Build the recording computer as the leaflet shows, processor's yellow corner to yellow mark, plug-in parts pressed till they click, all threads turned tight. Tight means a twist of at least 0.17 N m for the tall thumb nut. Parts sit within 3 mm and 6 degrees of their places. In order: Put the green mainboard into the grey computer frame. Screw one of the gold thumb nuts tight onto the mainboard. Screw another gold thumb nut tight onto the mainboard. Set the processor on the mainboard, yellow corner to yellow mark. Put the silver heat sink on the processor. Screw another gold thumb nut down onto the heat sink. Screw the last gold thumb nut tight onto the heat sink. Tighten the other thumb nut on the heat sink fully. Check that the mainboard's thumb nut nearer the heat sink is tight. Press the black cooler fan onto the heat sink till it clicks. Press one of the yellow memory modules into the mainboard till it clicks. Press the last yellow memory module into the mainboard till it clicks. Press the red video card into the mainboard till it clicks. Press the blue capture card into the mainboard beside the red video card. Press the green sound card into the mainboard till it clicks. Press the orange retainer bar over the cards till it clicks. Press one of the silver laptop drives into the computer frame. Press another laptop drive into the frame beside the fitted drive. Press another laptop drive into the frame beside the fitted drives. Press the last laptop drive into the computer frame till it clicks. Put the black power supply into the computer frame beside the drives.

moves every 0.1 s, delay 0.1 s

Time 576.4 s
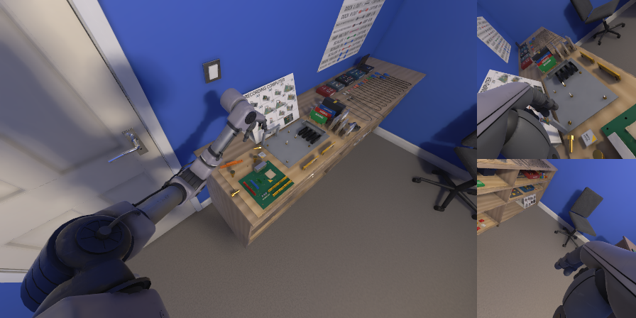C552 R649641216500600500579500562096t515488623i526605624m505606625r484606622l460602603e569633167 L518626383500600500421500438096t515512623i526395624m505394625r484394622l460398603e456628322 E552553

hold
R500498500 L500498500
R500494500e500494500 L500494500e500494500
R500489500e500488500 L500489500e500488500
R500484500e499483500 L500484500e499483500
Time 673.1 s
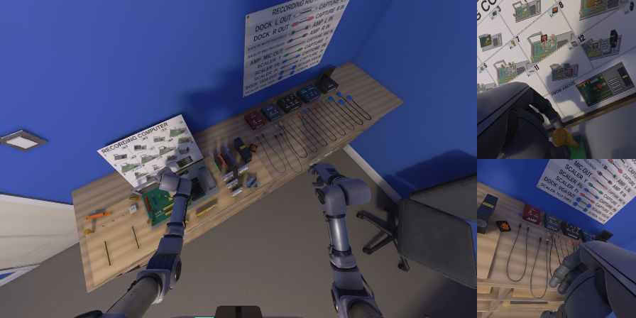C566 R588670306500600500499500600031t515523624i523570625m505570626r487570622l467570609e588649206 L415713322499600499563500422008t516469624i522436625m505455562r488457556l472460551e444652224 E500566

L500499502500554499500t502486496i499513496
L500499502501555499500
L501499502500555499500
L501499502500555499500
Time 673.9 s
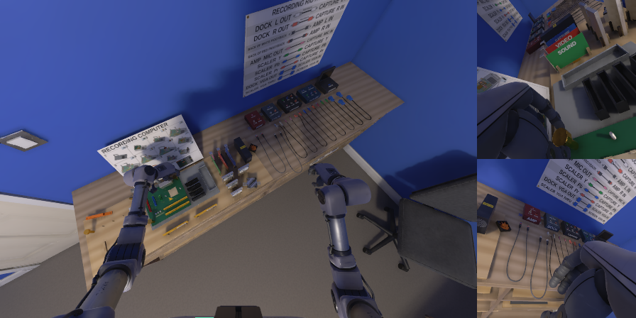C566 R588670306500600500499500600031t515523624i523570625m505570626r487570622l467570609e588649206 L415713323498600500422499437009t515469624i522436625m505455562r488457556l472460551e418643236 E500566

L502499500499546499500
L502499500499535499500t501493498i499506498
L501499500499518499500t499500500i500501500
L500499499499496500500t500501500i500499500
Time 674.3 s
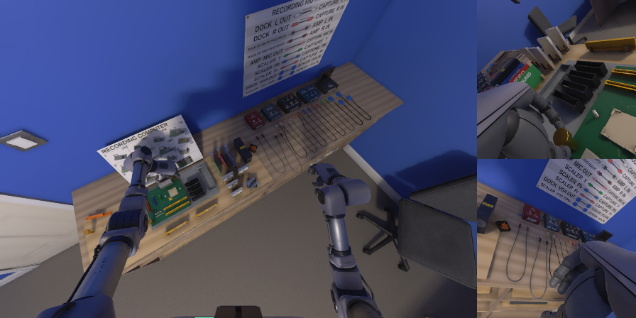C566 R588670306500600500499500600031t515523624i523570625m505570626r487570622l467570609e587649206 L415713324500600501400500496009t516469624i522436625m505455562r488457556l472460551e421632260 E500566

L499500499499475501500
L499500498499462500500t500501500i500499500
L499500499500453500500i500499500
L499500499501444500500t500503500i500498500
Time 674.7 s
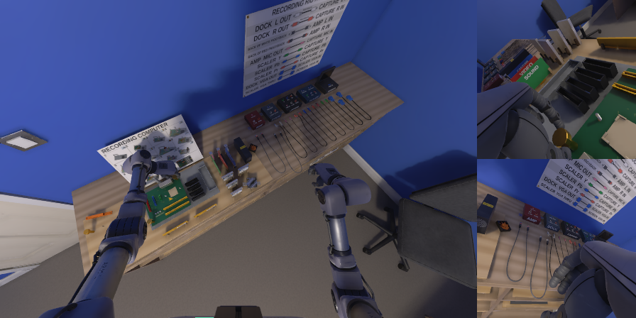C566 R588670306500600500499500600031t515523624i523570625m505570626r487570622l467570609e588649206 L415713323499600499405499470012t515471624i522434625m505455562r488457556l472460551e419637250 E500566

L500501498501441500500t500502500i500498500
L500500498501440500500
L500499499502441500500t500502500m500501503r500501503l500501502
L501499499502443500500m500501506r500502506l500501504
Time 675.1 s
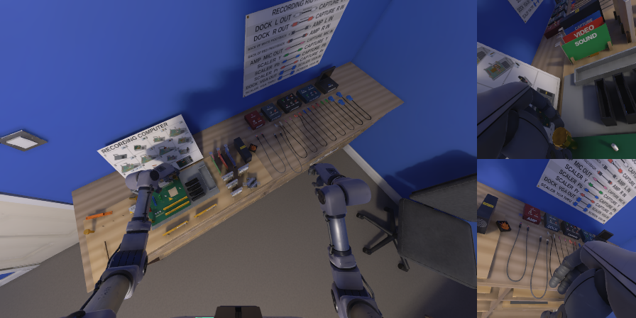C566 R588670306500600500499500600031t515523624i523570625m505570626r487570622l467570609e588649206 L415713323499600498457498410015t515473624i522431625m505455562r488457556l472460551e421647226 E500566

L501499499502444501500i500501500m500500507r500503507l500501504
L501499500501444502500m500500506r500502506l500501505
L502500499501444501500m500500506r500501504l500501504
L503500500501440501500l500501503
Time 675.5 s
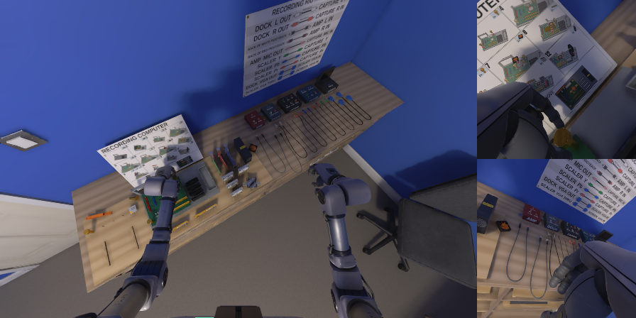C566 R588670306500600500499500600031t515523624i523570625m505570626r487570622l467570609e587649206 L415713322501600499526499403016t515475624i522432625m505456569r489460562l473461555e437652221 E500566

L502500500500439502500i500499500
L502499501500437502500r500500501l500500501
L502499501500438502500t500498500i500502500
L502499501499439501500t500495500i500504500
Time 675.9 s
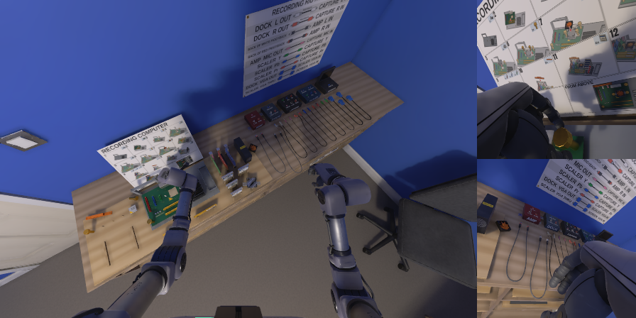C566 R588670306500600500499500600031t515523624i523570625m505570626r487570622l467570609e587649206 L415713322501600500595499468016t515475624i522431625m505456574r489460566l473462559e450650233 E500566

L502498501499444501500i500504500
L501497501499466501500t500495500i500504500
L500499500499493501500t500501500i500502500
L499501499499525500500t501495499i500505499r500500499
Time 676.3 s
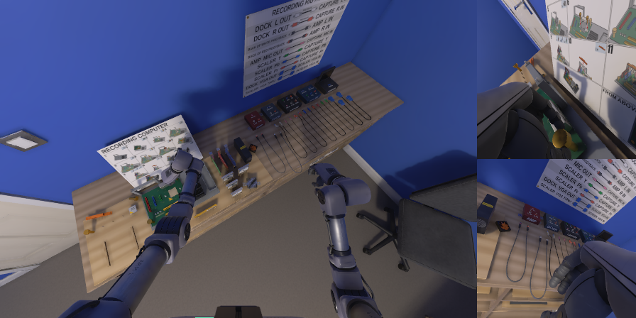C566 R588670306500600500499500600031t515523624i523570625m505570626r487570622l467570609e587649206 L416713322500600501592500539011t515471625i522435626m505456574r489460566l473462559e452641254 E500566

L499501499499548500500t501489497i499509497m500500497r500500497l500500497
L499501498500559500500t501485495i499513495
L498500499500562500500m500500497r500500497
L498500499500563500500t501486496i499513496m500500497r500500497l500500498
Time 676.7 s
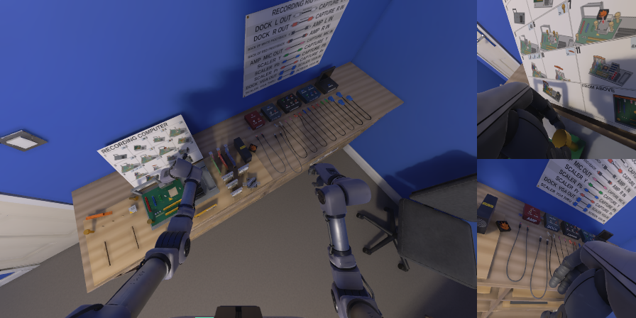C566 R588670306500600500499500600031t515523624i523570625m505570626r487570622l467570609e588649206 L416713322500600500599500485009t516470624i522436625m505456571r489460564l473462557e451648239 E500566

L498500500501562500500m500500497l500500498
L498500500501559500500m500500497r500500497l500500498
L497500500501558500500
L498500501500556499500m500500497r500499497l500499498
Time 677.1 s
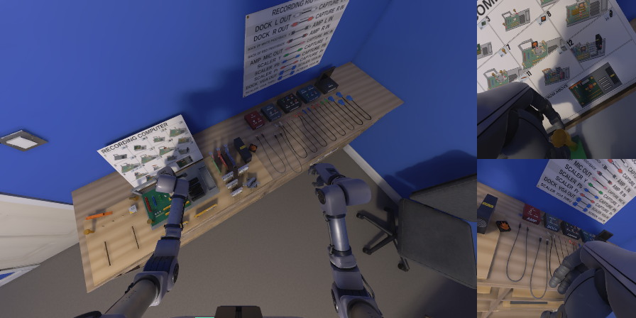C566 R588670306500600500499500600031t515523624i523570625m505570626r487570622l467570609e588649206 L415713322500600499551499414008t515470624i522436625m505456568r489460560l473462555e441652222 E500566

L498500501500556499500
L498500501500557499500
L499500501500558499500m500499497r500499498l500499498
L499500502500559499500
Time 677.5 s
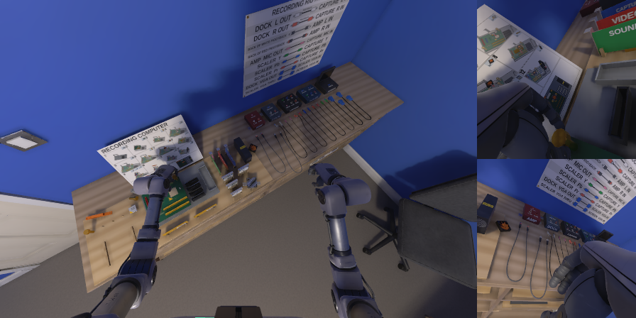C566 R588670306500600500499500600031t515523624i523570625m505570626r487570622l467570609e588649206 L415713323499600499472499404008t515470624i522436625m505456565r488459558l473461553e425649223 E500566

L500500502499561499500
L500500502499557498500
L500500502499549498500
L500500502500543499500t500488497i499512496r500499500l500499500
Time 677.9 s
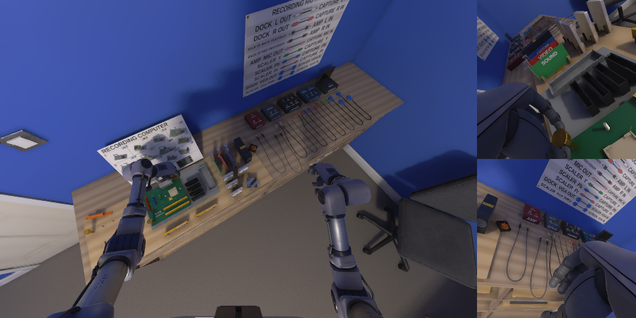C566 R588670306500600500499500600031t515523624i523570625m505570626r487570622l467570609e587649206 L415713323499600500410499457009t516470624i522436625m505455563r488458556l472460551e418640244 E500566

L501499501500531500500t500495499i500506499
Lt500501500i500501500r500501500l500501500
L500500501499492500500i500499500r500501500l500501500
L499500501499472500500t500501500
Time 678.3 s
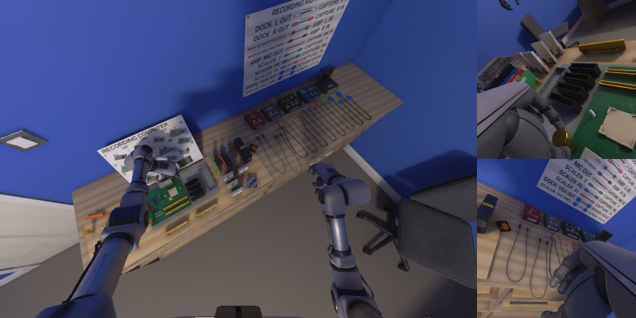C566 R588670306500600500499500600031t515523624i523570625m505570626r487570622l467570609e587649206 L415713323500600501400500499010t516470624i522435626m505455563r488458556l472460551e421631261 E500566

L498500499500460500500i500499500
L499501498500451500500t500502500i500499500
L499501499501443500500t500503500i500498500
L500500499501440500500i500498499
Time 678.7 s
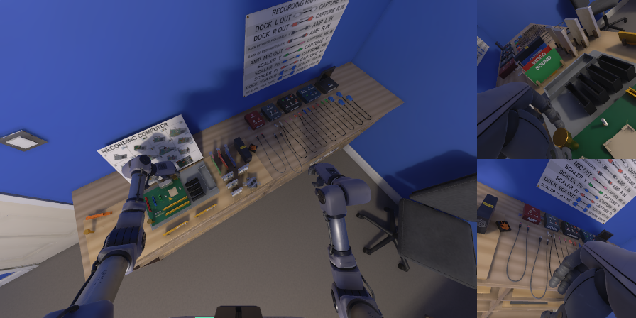C566 R588670306500600500499500600031t515523624i523570625m505570626r487570622l467570609e588649206 L415713323499600499414498450013t516472624i522433626m505455563r488458556l472461551e418641242 E500566

L500500498502440500500t500501500
L500499499502443500500t500501500i500501500m500501504r500501503l500501503
L501499499501444500500i500500501m500501506r500501505l500501504
L501500499501443501500t499501500m500500506r500502506l500502505
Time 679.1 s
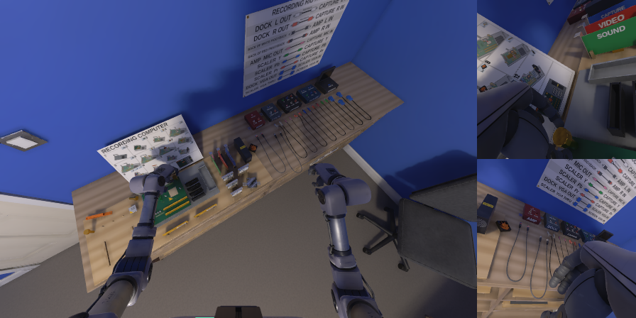C566 R588670306500600500499500600031t515523624i523570625m505570626r487570622l467570609e588649206 L414713323500600499480499402015t516474624i522431625m505455563r488459556l473461552e425649223 E500566

L501500499501444502500m500500506r500501506l500501505
L502500499500442502500t500501500m500500505r500500505
L502500500500440501500t500501500m500501504
L502500501500440502500l500500501
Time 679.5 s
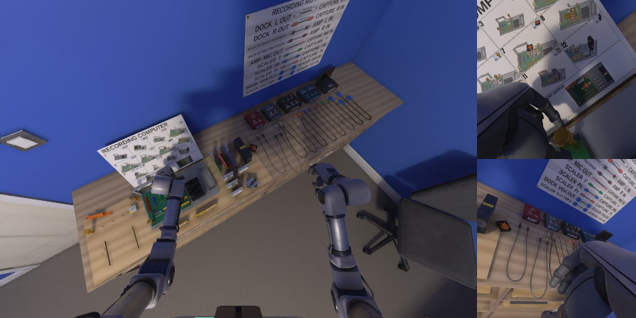C566 R588670306500600500499500600031t515523624i523570625m505570626r487570622l467570609e587649206 L415713322501600499550499413016t515475624i522431626m505456571r489461563l473463558e442652223 E500566

L502500500500440502500m500500501r500500501l500500501
L503499501500438502500t500498500i500504499m500500501
L502499501499438501500t500496500i499507499
L502498501499448501500t500496500
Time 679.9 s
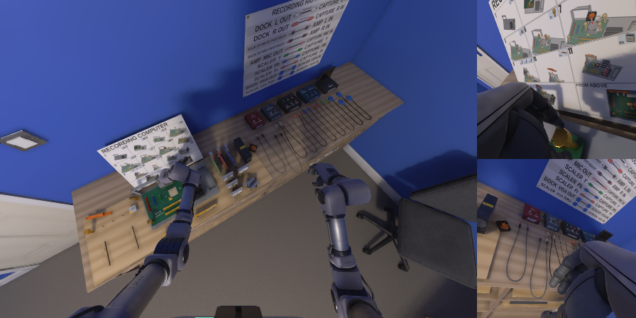C566 R588670306500600500499500600031t515523624i523570625m505570626r487570622l467570609e587649206 L415714322501600501600499494016t515475624i522432626m505457574r489460566l473463559e451648240 E500566

L501498500498471501500t500496500i500501500
Lt500501500
Lt501496499i500505499m500500499r500500499
Lt501491498i499511497m500500497r500500497l500500497
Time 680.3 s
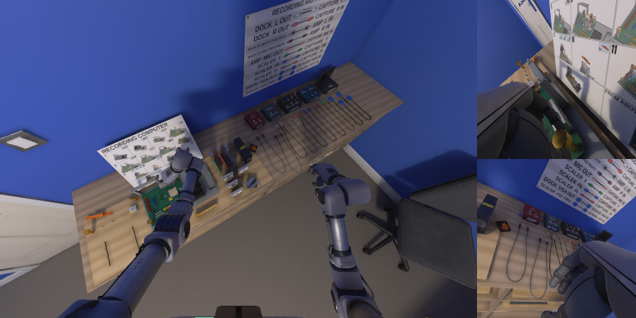C566 R588670306500600500499500600031t515523624i523570625m505570626r487570622l467570609e587649206 L416713322500600500592500540011t515472624i522435626m505457574r489460566l473463559e452640255 E500566

L500500500500500500500t500494499i499506499
Lt500494499i499506499m500500497r500500497
L500500500500509500500m500500497r500500497l500500498
L500500500500531500500m500500497l500500498
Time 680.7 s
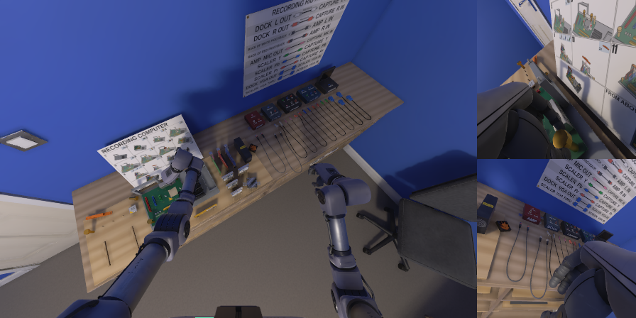C566 R588670306500600500499500600031t515523624i523570625m505570626r487570622l467570609e588649206 L416713322500600500592500540010t515471624i522437626m505457572r489460563l473462557e452640255 E500566

L499501499500551500500m500500497r500500497l500500498
L499501499500560500500i499507497m500500497r500499498l500499498
L498501499500562500500t501493498i499509497m500500497r500499498
L498501500500561500500t501491498i499510497m500500497r500499498l500499498
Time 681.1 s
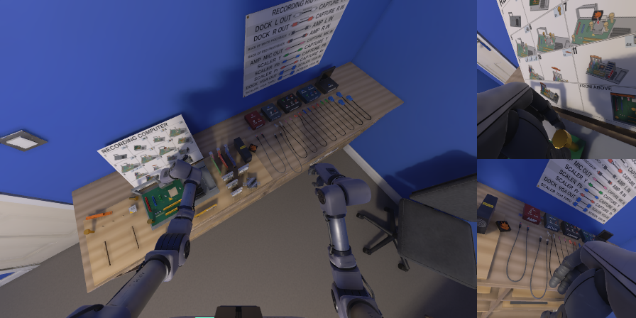C566 R588670306500600500499500600031t515523624i523570625m505570626r487570622l467570609e588649206 L415713322500600499598500479010t515471624i522437626m505457567r489460559l473462554e451649237 E500566

L498500500501561499500t501490497i499511496m500499498r500499498
L498500500501559499500t501488497i499513496m500499498r500499498l500499498
L498501500501556499500t501487496i499514495
L499500500500556499500m500499499r500499499l500499499
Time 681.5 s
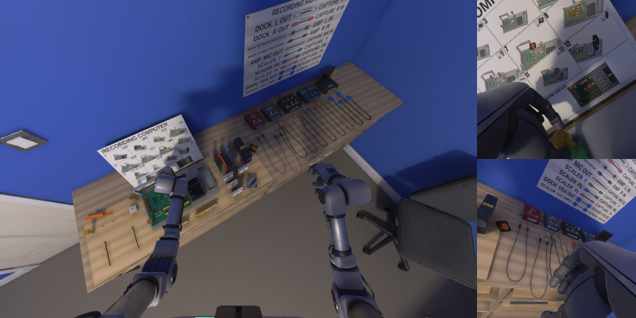C566 R588670306500600500499500600031t515523624i523570625m505570626r487570622l467570609e588649206 L415713322500600499547499412009t515471624i522437625m505456564r488458557l473461552e440652222 E500566

L499500501500556499500
L499501501500557499500
L499500501500558499500
L499500501500560499500
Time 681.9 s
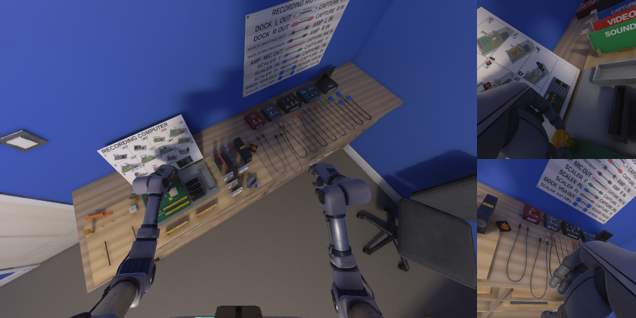C566 R588670306500600500499500600031t515523624i523570625m505570626r487570622l467570609e588649206 L415714323499600499469499405009t515470624i522437625m505455563r488457556l472460551e424649224 E500566

L499500501499560499500
L500500501499556499500
L500500501499548499500
L500500501499542499500t500490498i499511497
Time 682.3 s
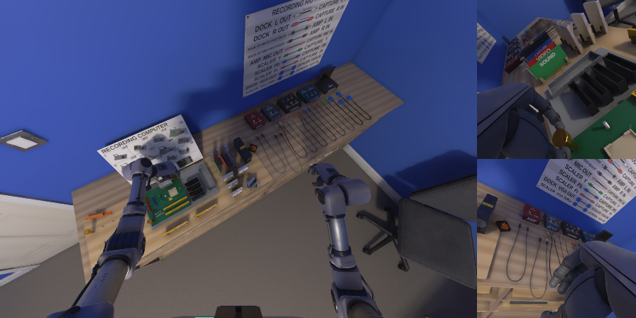C566 R588670306500600500499500600031t515523624i523570625m505570626r487570622l467570609e587649206 L415714323498600500412499452009t515470624i522437625m505455563r488457556l472460551e418640245 E500566

L500499501499527499500t500496499i500504499
Lt500501500i500501500
L499500500499488500500i500499500
L498500500499470501500t500501500
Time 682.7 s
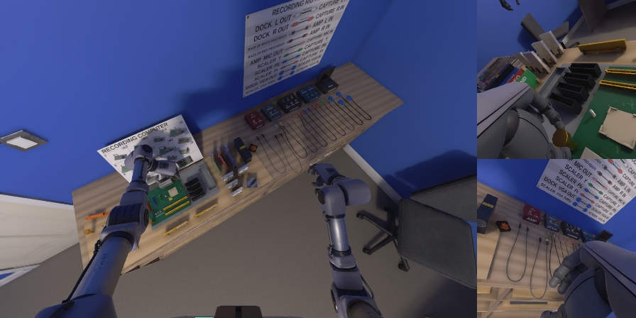C566 R588670306500600500499500600031t515523624i523570625m505570626r487570622l467570609e587649206 L416714323500600501400500499011t515471624i522435626m505455563r488457556l472460551e421630262 E500566

L498501498500460500500t500501500i500499500
L499500499501451500500t500503500i500499499
L499500499501443500500t500502500
L499500497501440499500
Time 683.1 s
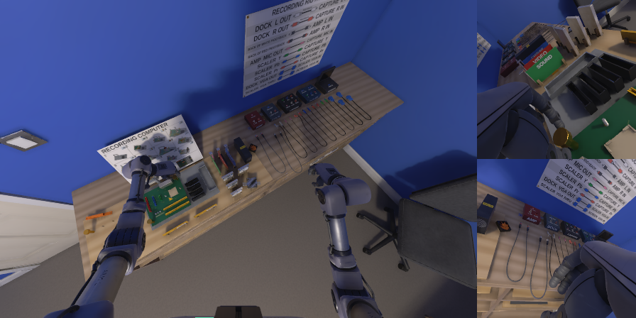C566 R588670306500600500499500600031t515523624i523570625m505570626r487570622l467570609e588649206 L415714324499600500410499457013t515472624i522434626m505455563r488457556l472460551e418641241 E500566

L500500498501440499500
L500500499501442500500
L500500499501442501500
L501500499501444501500m500500501
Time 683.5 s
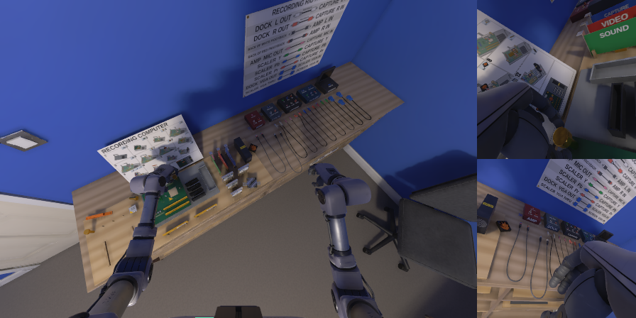C566 R588670306500600500499500600031t515523624i523570625m505570626r487570622l467570609e588649206 L414714323500600498484498401015t515474624i522432625m505455563r488457556l472460551e426650222 E500566

L501500499501443501500t500501500m500501503r500501502l500501502
L502500500501443502500
L502500500500442502500i500499500m500501505r500501505l500501504
L502499500500439501500i500499501m500500506r500501505l500501505
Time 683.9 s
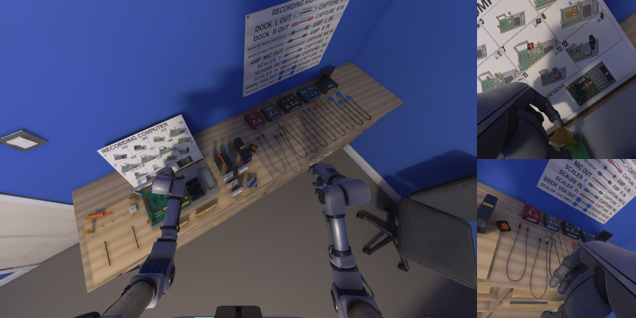C566 R588670306500600500499500600031t515523624i523570625m505570626r487570622l467570609e587649206 L415714322501600499560499420015t515474624i522433625m505456566r488458558l473461553e442652223 E500566

L502499500500438501500t500501501m500500506r500501505l500501505
L502499501500439502500t500498500i500501500m500500505r500501505l500501504
L502499502499437502500t500496500i500505500
L502498501499449501500t500495500i500505500
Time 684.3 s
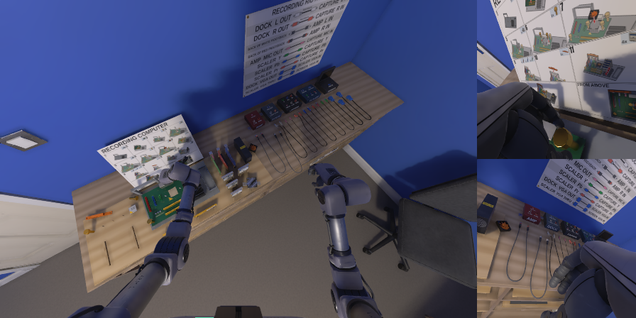C566 R588670306500600500499500600031t515523624i523570625m505570626r487570622l467570609e587649206 L415714322501600501600499495016t515475624i522432626m505456573r489460564l473462558e451648241 E500566

L501498500499473501500t500496500i500505500
L500500498498503500500t500501500i500502500
L499501499499533500500t501495499i500506498m500500499r500500499
L499501499500552500500t501489497i499511496m500500497r500500497l500500498
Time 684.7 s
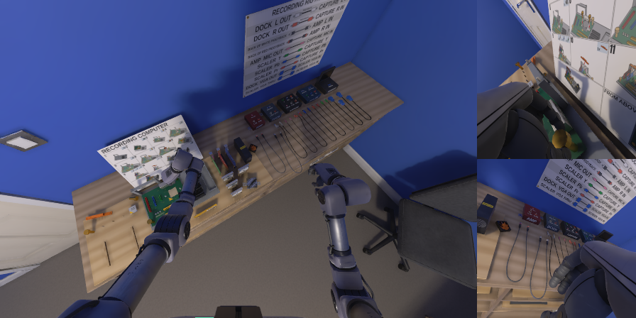C566 R588670306500600500499500600031t515523624i523570625m505570626r487570622l467570609e587649206 L416713322500600500594500535011t515472625i522436626m505456574r489460566l473463559e452642253 E500566

L499501498500560500500t501485496i499514495
L498500500500561500500m500500497r500500497l500500497
L498500500500562500500m500500497r500500497
L498500500501560500500m500500497l500500498
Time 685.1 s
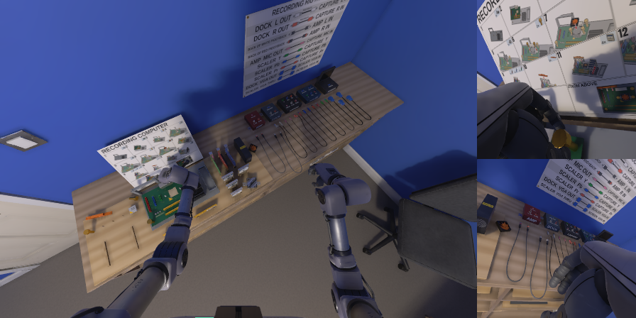C566 R588670306500600500499500600031t515523624i523570625m505570626r487570622l467570609e588649206 L415714322501600499590499456009t515470624i522437625m505456571r489460563l473463557e449651232 E500566

L498500500501558500500m500500497r500500497l500500498
L498500500501557500500m500500497l500500498
L498500500500556499500m500500497r500499497l500499498
L498500501500557499500
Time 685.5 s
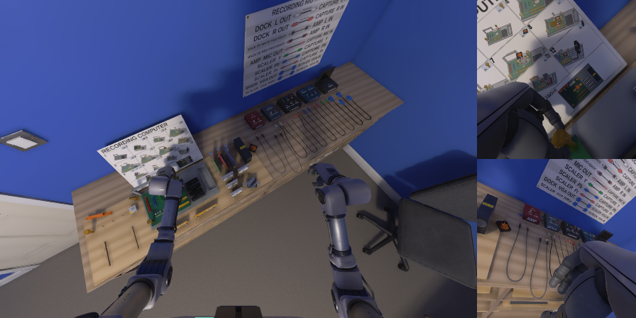C566 R588670306500600500499500600031t515523624i523570625m505570626r487570622l467570609e588649206 L415714323499600499527500404009t515470624i522437625m505456567r489460559l473463555e436652221 E500566

L498500501500558499500m500500497r500499498l500499498
L499500501500558499500
L499500501500559499500
L499500501499560499500m500499499r500499499l500499499
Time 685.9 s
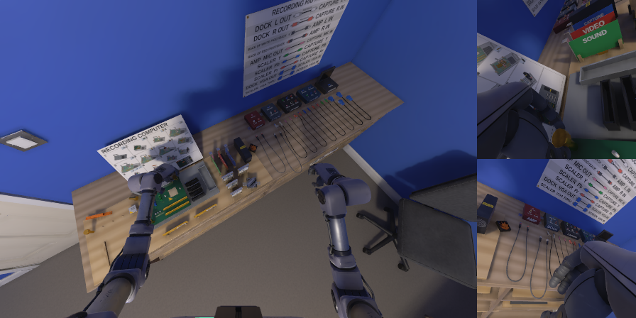C566 R588670306500600500499500600031t515523624i523570625m505570626r487570622l467570609e588649206 L415714323499600500456499410009t515470624i522437625m505456564r488459557l473461553e420647228 E500566

L499500501499554499500
L500500501499546499500
L500500501499540499500t501490497i499512496
L500499501499527499500t500496499i499504499
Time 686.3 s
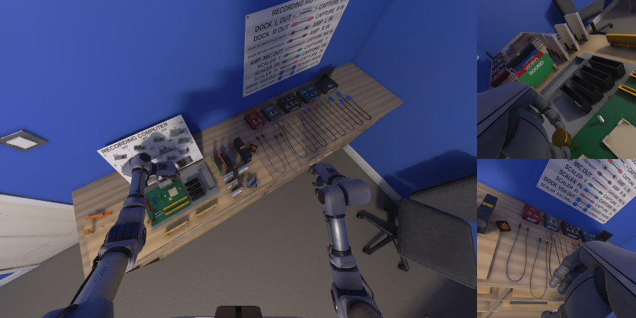C566 R588670306500600500499500600031t515523624i523570625m505570626r487570622l467570609e587649206 L415714323499600500405499469009t515470624i522436625m505455562r488458556l472460551e419637251 E500566

L500499500500510500500t500501500i500501500
L499500500500488501500i500499500
L498500500500471501500t500501500
L498500499500462500500t500501500i500499500
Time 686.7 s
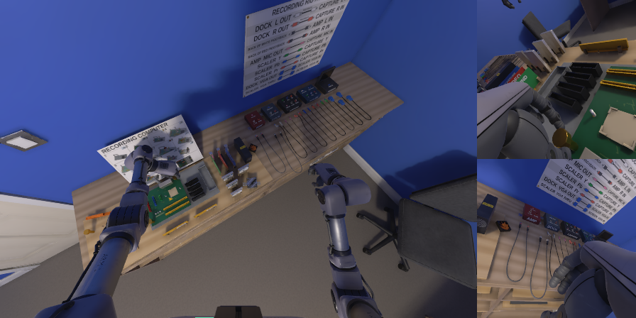C566 R588670306500600500499500600031t515523624i523570625m505570626r487570622l467570609e587649206 L415714324499600500400499492011t515471624i522435626m505455562r488458556l472460551e421632259 E500566

L499500499500453499500t500503500i500499500
L499500500501445500500i500498499
L499501498501441500500
L500500498501441500500
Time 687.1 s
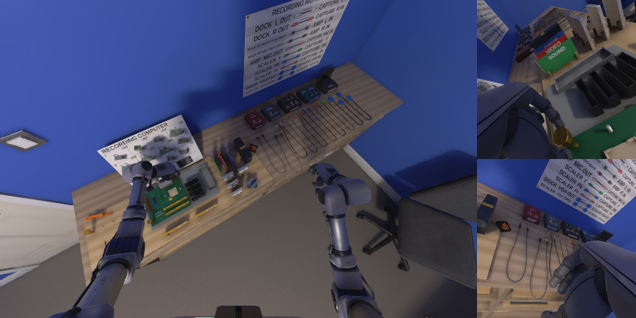C566 R588670306500600500499500600031t515523624i523570625m505570626r487570622l467570609e588649206 L415714323499600499420498440014t515473624i522433626m505455562r488458556l472460551e418644235 E500566

L500499499502442500500t500501500m500500501r500500501l500500501
L501499499502442500500i500501500m500501503r500501503l500501502
L501500499501444501500m500501506r500501505l500501504
L501500500501443501500i500500501m500500506r500501505l500502505
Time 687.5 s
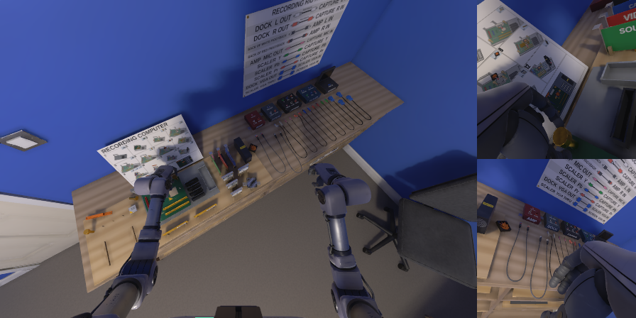C566 R588670306500600500499500600031t515523624i523570625m505570626r487570622l467570609e588649206 L414714322501600499501499400016t515474624i522431625m505455564r488458557l472461552e429651221 E500566

L502500500501443502500t500501501m500500506r500501506l500501505
L502500499500442502500m500500505r500501505
L502500500500439502500t500501500m500501504l500500502
L502500501500439501500
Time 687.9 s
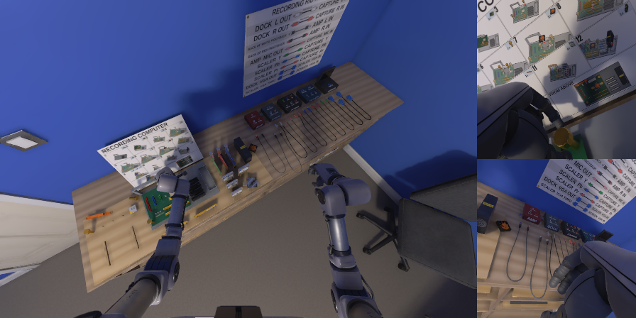C566 R588670306500600500499500600031t515523624i523570625m505570626r487570622l467570609e587649206 L415714322501600500575499433017t515475625i522431626m505456571r489460564l473462558e445652226 E500566

L502499501500439501500t500496500i500504500m500500502r500500501l500500501
L502499501499439501500t500495500i500506500
L502498501498448501500t500495500i500506500
L501497501498470501500t500499500i499506500
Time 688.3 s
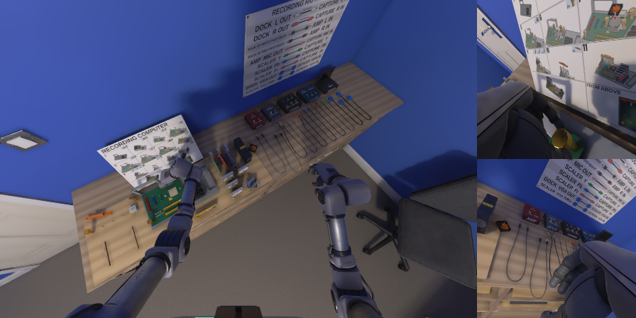C566 R588670306500600500499500600031t515523624i523570625m505570626r487570622l467570609e587649206 L415714322501600501599499515012t515473625i522435626m505456574r489460566l473462559e452645246 E500566

L500499500499490501500t501497499i500504498
Lt501492498i499509497m500500498r500500498l500500499
L501500500t501485496i499512495m500500497r500500497l500500497
Lt501485496i499514496m500500497
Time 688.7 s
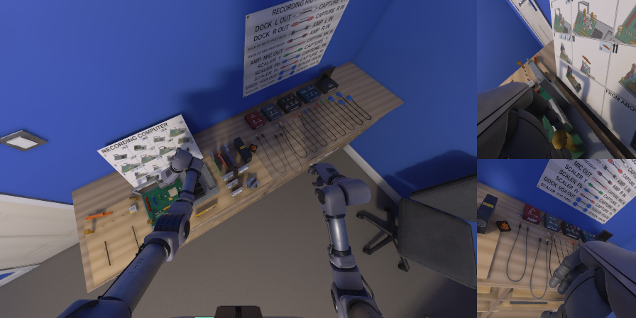C566 R588670306500600500499500600031t515523624i523570625m505570626r487570622l467570609e587649206 L416714322500600501591500540010t515472624i522437625m505456574r489460566l473462559e452640255 E500566

Li499514495m500500497r500500497l500500498
L500500500500509500500m500500497r500500497l500500498
L499500500500532500500t502486496m500500497l500500498
L499500499500551499500m500500497r500500497l500500498
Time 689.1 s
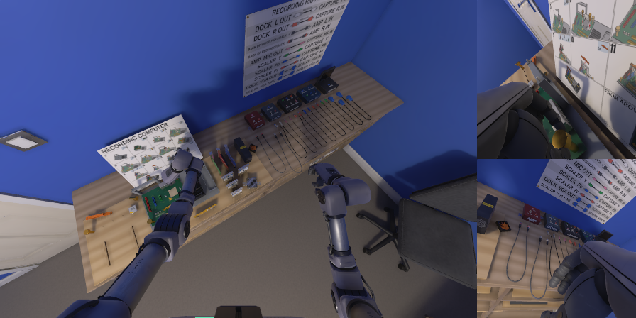C566 R588670306500600500499500600031t515523624i523570625m505570626r487570622l467570609e588649206 L416714322500600500593500536009t514471624i522438625m505456570r489460562l473462556e452641254 E500566

L498500499500559500500
L498500499500562500500m500500497r500499497l500499498
L498500499500562500500
L498500500501561500500m500500497r500499498l500499498
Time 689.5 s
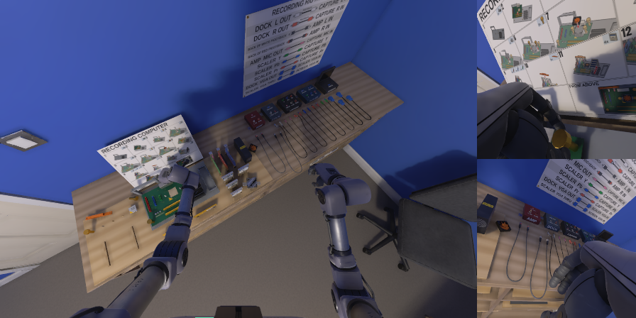C566 R588670306500600500499500600031t515523624i523570625m505570626r487570622l467570609e588649206 L415714322500600499595500469009t515471624i522437625m505456567r489460559l473462554e449651232 E500566

L498500500501559500500
L498500500501557499500
L498500500500557499500m500499499r500499499l500499499
L498501500500555499500
